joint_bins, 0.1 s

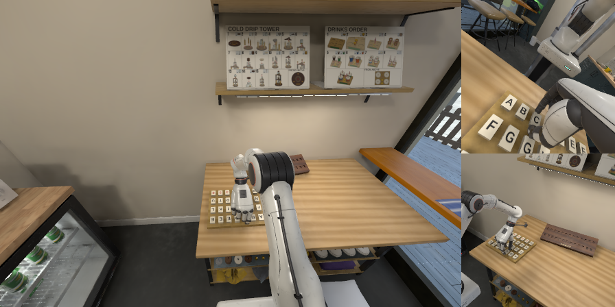R joints -5 44 86 -30 105 151, 536 33 40, -1 -1 -100, -100 0 1, 17, tips 22 40 177, 22 94 178, 9 62 100, -14 57 89, -30 56 80. Torso joints 520. Base. Camera 30 151 805, 82 -6 -56, -7 -100 0

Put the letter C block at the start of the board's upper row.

128 127 128 127 129 128 3 128 128 128 128 128 128 128 128 127 128 128 127 128 128 128 128 128 128 128
